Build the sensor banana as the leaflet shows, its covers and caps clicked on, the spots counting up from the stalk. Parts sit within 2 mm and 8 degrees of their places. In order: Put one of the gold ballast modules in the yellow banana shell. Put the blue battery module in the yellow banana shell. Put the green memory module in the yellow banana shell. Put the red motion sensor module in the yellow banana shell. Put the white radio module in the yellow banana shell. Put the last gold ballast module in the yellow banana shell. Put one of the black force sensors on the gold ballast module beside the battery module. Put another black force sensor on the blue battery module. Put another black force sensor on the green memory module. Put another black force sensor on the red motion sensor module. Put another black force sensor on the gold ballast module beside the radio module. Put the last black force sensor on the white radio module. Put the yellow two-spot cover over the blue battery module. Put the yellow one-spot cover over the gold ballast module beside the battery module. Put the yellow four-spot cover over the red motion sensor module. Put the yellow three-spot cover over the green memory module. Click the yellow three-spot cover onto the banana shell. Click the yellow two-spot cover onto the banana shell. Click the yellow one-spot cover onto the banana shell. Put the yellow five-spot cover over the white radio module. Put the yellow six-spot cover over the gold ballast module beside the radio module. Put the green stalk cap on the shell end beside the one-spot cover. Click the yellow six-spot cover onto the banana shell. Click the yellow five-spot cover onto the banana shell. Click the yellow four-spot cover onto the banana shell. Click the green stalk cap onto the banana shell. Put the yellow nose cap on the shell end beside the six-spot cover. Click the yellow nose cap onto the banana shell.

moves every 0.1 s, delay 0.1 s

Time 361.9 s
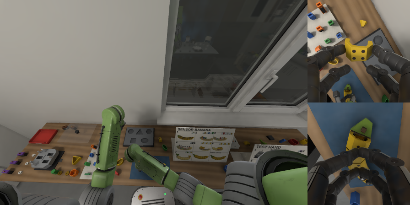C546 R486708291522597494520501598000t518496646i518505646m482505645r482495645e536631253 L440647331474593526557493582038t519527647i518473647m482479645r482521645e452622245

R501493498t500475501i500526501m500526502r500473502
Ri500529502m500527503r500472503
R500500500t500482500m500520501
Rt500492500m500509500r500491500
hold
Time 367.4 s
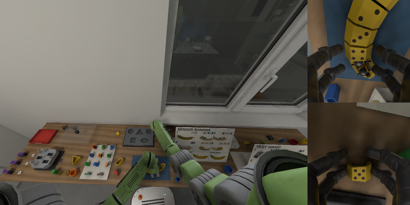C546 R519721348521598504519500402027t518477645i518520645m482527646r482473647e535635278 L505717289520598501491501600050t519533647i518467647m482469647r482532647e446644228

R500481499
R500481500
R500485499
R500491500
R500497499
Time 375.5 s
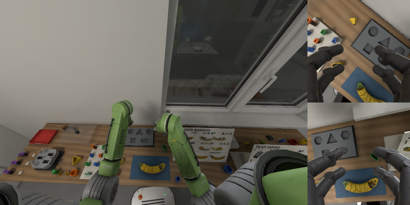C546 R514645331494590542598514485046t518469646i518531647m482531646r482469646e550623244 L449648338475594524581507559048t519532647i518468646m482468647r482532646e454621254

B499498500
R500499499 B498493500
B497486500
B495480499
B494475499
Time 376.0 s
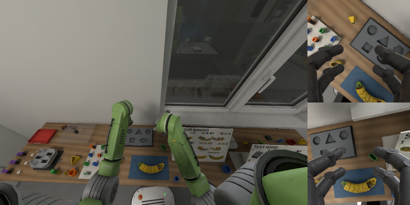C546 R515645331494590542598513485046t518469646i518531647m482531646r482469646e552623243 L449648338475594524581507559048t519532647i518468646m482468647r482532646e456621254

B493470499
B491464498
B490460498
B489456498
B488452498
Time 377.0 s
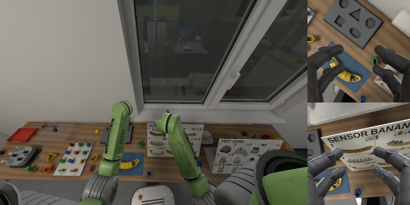C546 R514645331494590542598514485046t518469646i518531647m482531646r482469646e550623244 L449648338475594524581507559048t519532647i518468646m482468647r482532646e454621254

B484436497
B484436497
B484435498
B483435498
B483434497
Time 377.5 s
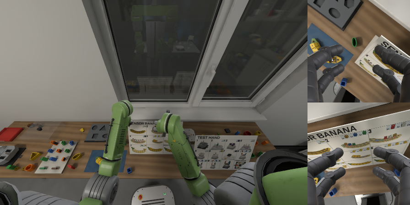C546 R514645331494590542598514485046t518469646i518531647m482531646r482469646e550623243 L449648338475594524581507559048t519532647i518468646m482468647r482532646e454621254

B484436497
B485438498
B485440498
B485442497
B486445497
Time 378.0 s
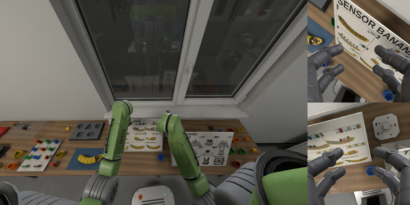C546 R514645331494590542598514485046t518469646i518531647m482531646r482469646e549623244 L448648338475594524581507559048t519532647i518468646m482468647r482532646e453621254

B487449498
B488452499
B489456499
B490461498
B492466498
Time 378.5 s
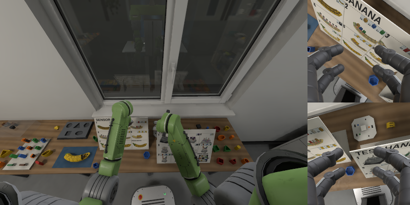C546 R514645331493590542598514485046t518469646i518531647m482531646r482469646e549623244 L448648338474594524581507559048t519532647i518468646m482468647r482532646e453621254

B493471499
B494476499
B495481499
B497486500
B498493500
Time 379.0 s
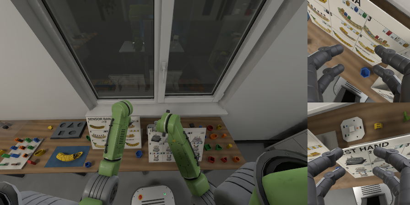C546 R514645331493590542598514485046t518469646i518531647m482531646r482469646e549623244 L448648338474594524581507559048t519532647i518468646m482468647r482532646e453621254

B500496500
B503491499
B507480499
B512468498
B516457498
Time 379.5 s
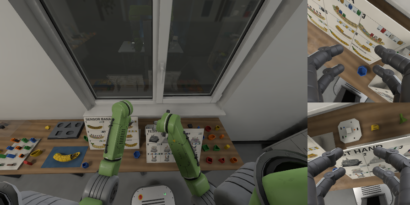C546 R516644332495590543598513485046t518469646i518531647m482531646r482469646e553623245 L450648339476594524581506559048t519532647i518468646m482468647r482532646e458621256

B518450497
B519446497
B519445497
B519447498
B518451498
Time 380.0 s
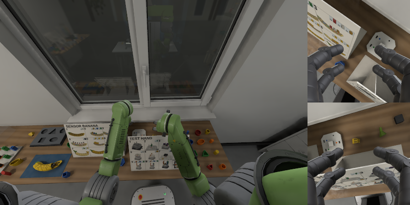C546 R513645331493590542598514485046t518469646i518531647m482531646r482469646e548623243 L448648338474594524581507559048t519532647i518468646m482468647r482532646e452621253

B515459498
B511468498
B507479498
B503490499
hold
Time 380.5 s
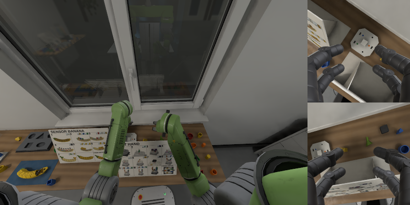C546 R513645330493590542598514485046t518469646i518531647m482531646r482469646e547623242 L447648337474594524581507559048t519532647i518468646m482468647r482532646e451621252

hold
hold
L501500500500501500500
hold
hold
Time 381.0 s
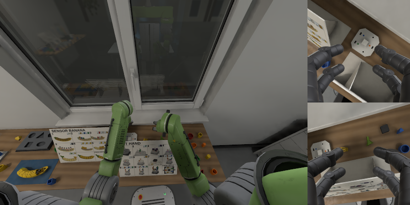C546 R514645331494590542598514485046t518469646i518531647m482531646r482469646e550623244 L449648338475594524581507558048t519532647i518468646m482468647r482532646e454621254

hold
hold
hold
R500508501497497499500 L502508499497502497500
R502519504493494499500 L508519501494504495500
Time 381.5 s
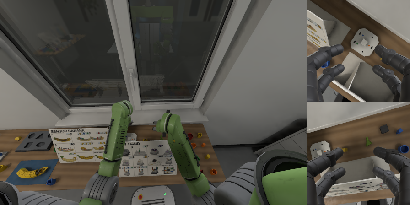C546 R514646332493591541598513487046t518469646i518531647m482531646r482469646e549623245 L449649338477595523582507557048t519532647i518468646m482468647r482532646e454621255

R504531508489490498500 L515531503490506492500
R505541510486487497500 L520540504487509490500
R506550512483485496500 L525548504486514490500
R506554513482483495500 L528552503486517490500
R506557513481482494500 L531553503487520492500
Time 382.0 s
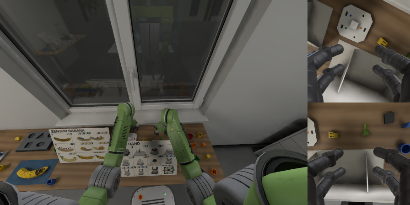C546 R517670336494599511599505509046t518469646i518531647m482531646r482469646e545624258 L461673340495600501593504537048t519532647i518468646m482468647r482532646e454624264

R506558512480481493500 L533553502488522494500
R506558512480481492500 L533554501490523495500
R506556512482483492500 L532553501491522496500
R504550509487487493500 L526549500493518497500
R503542505492490495500 L519542500496513498500
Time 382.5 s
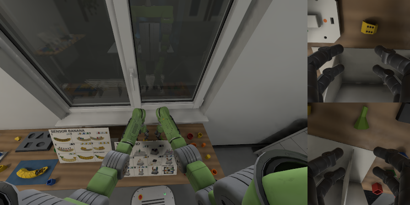C546 R520701341510596475592501539046t518469646i518531647m482531646r482469646e536622285 L478702340499598481600501498048t519532647i518468646m482468647r482532646e461625278

R501531501496494497500 L511531498498508498500
R500520499 L505520498500504499500
R500509498 L502510498
R500502499
hold
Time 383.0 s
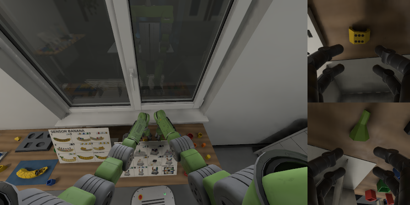C546 R521712342514595472590500544046t518469646i518531647m482531646r482469646e534623291 L481712340498598479600500490048t519532647i518468646m482468647r482532646e464625283

hold
R500500499
hold
hold
L500499499
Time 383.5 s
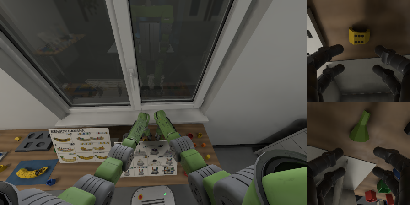C546 R521712342514595472590500544046t518469646i518531647m482531646r482469646e534623291 L481712340498598479600500490048t519532647i518468646m482468647r482532646e464626282

hold
hold
R500506500e500507503 L500506499e500507502
R501513500 L500514500
R502517500 L500518499500499500500
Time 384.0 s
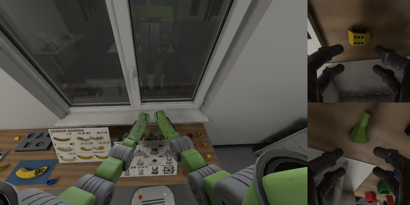C546 R521713342514595472590500544046t518469646i518531647m482531646r482469646e534623292 L481713341498598479600500490048t519532647i518468646m482468647r482532646e464625283

R501517501 L501518499
R500518499 L500518499
R500514498t500502500i500497500m500498500r500502500 L500513499t500496500i500502500m500503500r500497500
R500508498t500504500i500495500m500496500r500504500 L500508498t500494500i500505500m500505500r500495500
R500503498t500504500i500495500r500504500 L500504498t500494500m500505500
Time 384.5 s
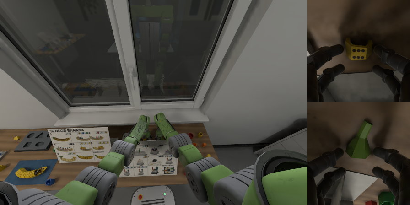C546 R521721342514595472590500544042t518471646i518529647m482530646r482470646e533623295 L481722340498598479600500491043t519528647i518470646m482470647r482530647e465625287

R500500499t500504500i500495500m500496500r500504500 Li500505500m500505500r500495500
Rt500504500m500496500r500504500 Lt500497499i500502499m500502499r500498499
Rt500499500i500501500m500496500r500504500 Lt500494498i500507498m500506498r500494498
Rt500503499i500495498r500504499
Rt500504499i500493498m500497499r500503499 Li500508499
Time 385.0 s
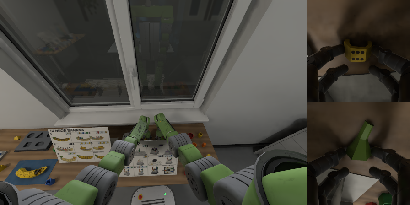C546 R521722343514595472590500544038t518473646i518526646m482524646r482476646e533623296 L481722341499598479600500491038t519526646i518472646m482477645r482523645e465625287

R500498499t500505499i500492498m500497499r500503499 L499498499i500507499m500502500r500498500
R500492499t500505499i500493499 L499492499t500496500i500505500m500500501r500501501
R500485499m500498500r500502500 L500485498t500496499i500506499
R500481498 L500481498
R500480498t500505499i500492498r500502500 L500481498
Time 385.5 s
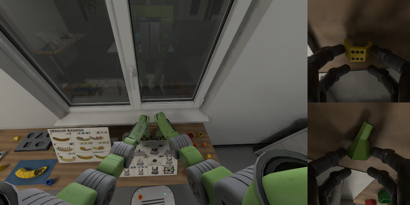C546 R521716343513595473590500544036t518474646i518526647m482521645r482479645e534624292 L481717340499598480600500491038t519526647i518471647m482478646r482523646e464626284

R500482498m500499500 L500482499
R500485499 L500484499
R500491499 L500491499
R500496500
L499499499
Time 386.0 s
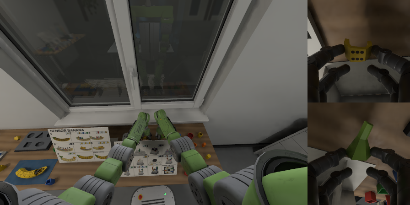C546 R521710343514595472590500544036t518474646i518525646m482520645r482481645e534622291 L481711341499598479600500491038t519526647i518471647m482478646r482523646e464626282

hold
R500498498 L500498499
R500490498 L500491498
R500481498501501500500 L499482498501498500500
R500470498504503502500 L497470498502494499500
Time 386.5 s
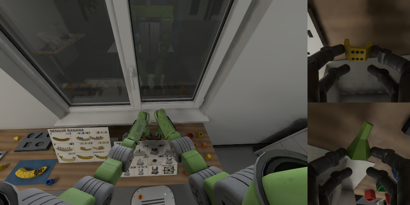C546 R521706342513595473590500544036t518474646i518525646m482520645r482481645e535622289 L481707340499598480600500492038t519526647i518471647m482478646r482523646e463625280

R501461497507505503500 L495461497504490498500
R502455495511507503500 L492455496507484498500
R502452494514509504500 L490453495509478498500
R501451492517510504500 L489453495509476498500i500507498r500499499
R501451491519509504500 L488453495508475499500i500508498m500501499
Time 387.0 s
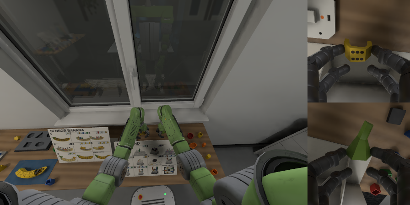C546 R522682341504600495595498530036t518474646i518525646m482520645r482481645e541622270 L477683340507600495597494524038t519526647i518472646m482478646r482523645e457627267

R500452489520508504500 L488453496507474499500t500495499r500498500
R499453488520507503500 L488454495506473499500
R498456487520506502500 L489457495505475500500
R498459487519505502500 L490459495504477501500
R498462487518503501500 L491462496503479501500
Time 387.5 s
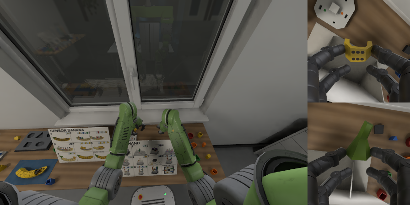C546 R521657337499594533598495517036t518474646i518525646m482520645r482481645e548623248 L471659338507599511575488565038t519526647i518472646m482479645r482521645e455624260

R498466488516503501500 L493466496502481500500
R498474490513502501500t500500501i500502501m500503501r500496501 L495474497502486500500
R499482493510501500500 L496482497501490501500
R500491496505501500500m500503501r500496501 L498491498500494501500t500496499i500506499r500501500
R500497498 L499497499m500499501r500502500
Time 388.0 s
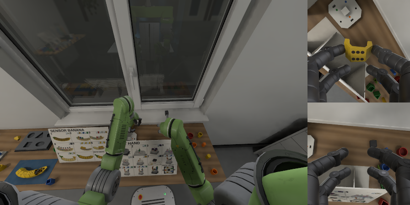C546 R521644333499585553599493512030t518477647i518522646m482523646r482477646e553623238 L468647337503599516558485580038t519526647i518472646m482479645r482521645e455619259

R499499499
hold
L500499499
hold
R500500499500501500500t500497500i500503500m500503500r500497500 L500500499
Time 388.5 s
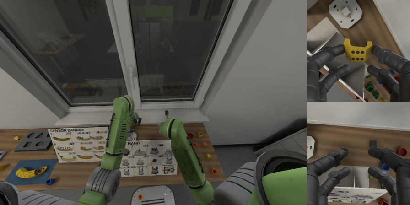C546 R520644333499585553599493512030t518477647i518523646m482523646r482477646e553623237 L468646337503599516558486581038t519526647i518472646m482478646r482523645e455619259

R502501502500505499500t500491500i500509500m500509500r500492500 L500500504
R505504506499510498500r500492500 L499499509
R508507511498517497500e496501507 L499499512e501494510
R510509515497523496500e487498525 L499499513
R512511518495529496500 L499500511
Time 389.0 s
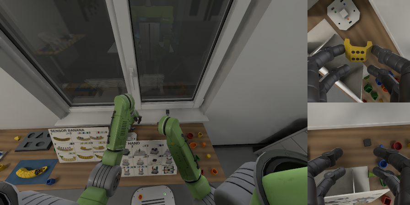C546 R524648338516586548599489488048t518468647i518531646m482532646r482468646e549623245 L468647342503599515558486580038t519526647i518472646m482478646r482523645e455618264

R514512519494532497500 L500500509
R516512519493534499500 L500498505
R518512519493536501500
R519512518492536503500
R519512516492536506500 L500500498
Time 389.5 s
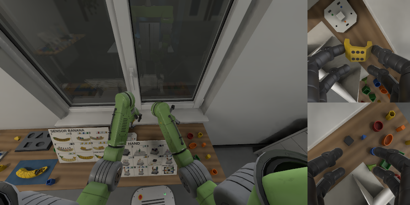C546 R534656347538591516571482432048t518468647i518532646m482532646r482468646e539618268 L468647344503599516558486580038t519526647i518472646m482478646r482523645e456618265

R519512513493536509500
R519512511495536512500
R519511509497535515500
R518510506500534517500
R517510502504533519500
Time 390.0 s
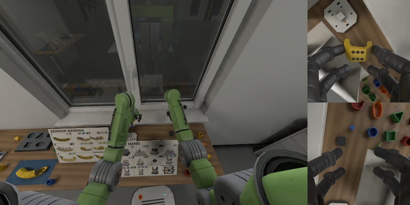C546 R543663353515598487516485402048t518468647i518532646m482532646r482468646e544615285 L468648344503599516558486580038t519526647i518472646m482478646r482523645e456618264

R515509499507531520500
R513508497509528520500
R511508496512524519500
R508507495513520516500
R506505494513516513500
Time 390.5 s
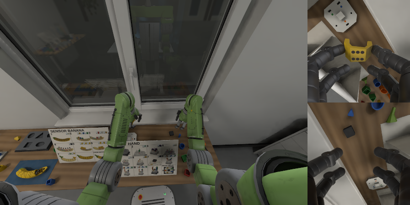C546 R549668353477597507469500405048t518468647i518532646m482532646r482468646e553631276 L468647344503599516558486580038t519526647i518472646m482478646r482523645e455618265

R503502495511511510500
R501502496507507507500
R500500498504503503500
R500500499
hold
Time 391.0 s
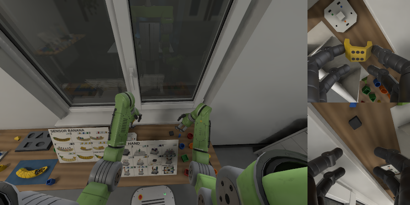C546 R550669352468592522458507410048t518468647i518532646m482532646r482468646e554637267 L468647344503599516558486580038t519526647i518472646m482478646r482523645e455618265

R500499500500500500500
hold
hold
R499499498
L499499497
hold
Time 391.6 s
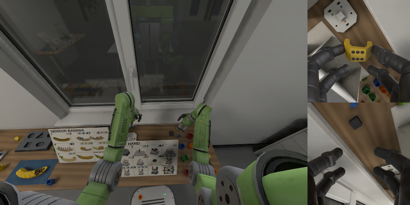C546 R550669352468592522458507410048t518468647i518532646m482532646r482468646e554637267 L468647344503599516558486580038t519526647i518472646m482478646r482523645e455618265

hold
hold
R500501499 L500501499
R500506499e500507501 L500506499e500507501
R500513499e500514501 L500513499e500514501
R499519499e500519501 L499520499e500520501
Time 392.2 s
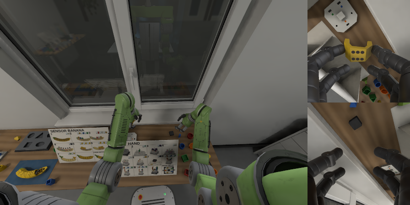C546 R550669352468592522458507410048t518468647i518532646m482532646r482468646e554638267 L468648344503599516558486580038t519526647i518472646m482478646r482523645e455619265

R499524499e500521500 L499524499e500523500
R499526499e500523499 L500525499e500524500
R500523499e500523500 L500523499e500523501
R500520499e500522501 L500521499e500522501
R500520499e500521501 L499520499e500521501
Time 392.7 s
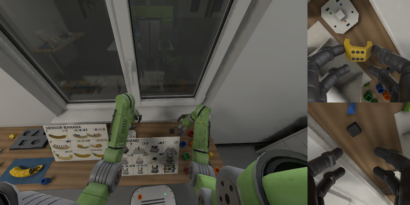C546 R550670352468592522458507410048t518468647i518532646m482532646r482468646e554639267 L468649344503599516558486581038t519526647i518472646m482478646r482523645e455620265

R500520499e500521501 L499519499e500520501
R500521499e500521501 L500521499e500521501
R500520499e500521501 L500520499e500521501
R499520499e500521501 L500520499e500521501
R499517499e500520501 L499517499e500519501
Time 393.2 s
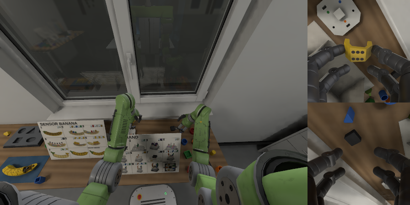C546 R550670352468592522458507410048t518468647i518532646m482532646r482468646e554639267 L468649344503599516558486580038t519526647i518472646m482478646r482523645e455620265

R500512499e501518502 L499512498e500516502
R500505499 L500505498
L500501499
hold
hold
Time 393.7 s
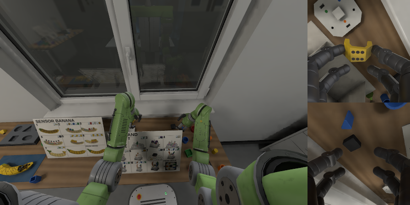C546 R550669352468592522458507410048t518468647i518532646m482532646r482468646e554637267 L468648344503599516558486580038t519526647i518472646m482478646r482523645e455618265

hold
R498502491500499502500
R496506482500497503500
R495509472501494504500
R494512464500491506500
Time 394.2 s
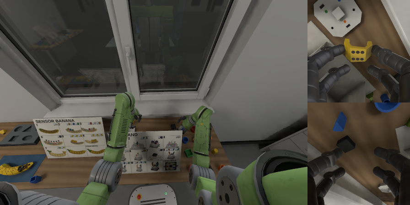C546 R548671345463591521462506408048t518468647i518532646m482532646r482468646e553639261 L468648344503599515558486580038t519526647i518472646m482478646r482523645e455618265

R493514459499489506500
R493514459499487506500
R494513461499485505500
R494511465498485504500
R495508473498488503500
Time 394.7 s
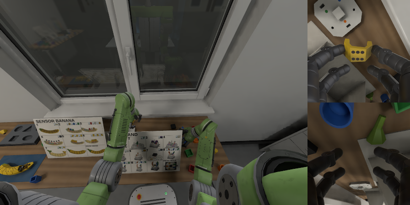C546 R545679324451587509485501401048t518468647i518532646m482532646r482468646e550640248 L468648344503599516558486580038t519526647i518472646m482478646r482523645e455618265

R497505482498491502500
R499503490499495501500
hold
hold
hold
R495506500500500499500
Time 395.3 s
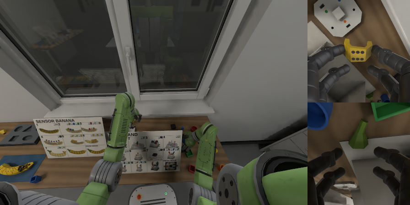C546 R544680319449586503493500400048t518468647i518532646m482532646r482468646e549639246 L468648344503599516558486580038t519526647i518472646m482478646r482523645e455618265

R492514500499500499500
R491517500
R490517500500501499500
R491514500
R493510499
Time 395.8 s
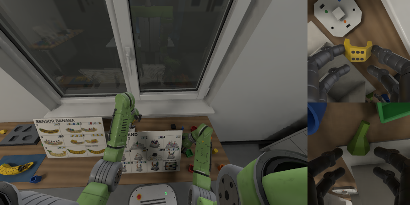C546 R540688319450587502493499400048t518468647i518532646m482532646r482468646e549642244 L468648344503599516558486580038t519526647i518472646m482478646r482523645e455618265

hold
R499501499
hold
hold
R500500499t500505500i500496500m500495500r500505500
R500500499500500501500
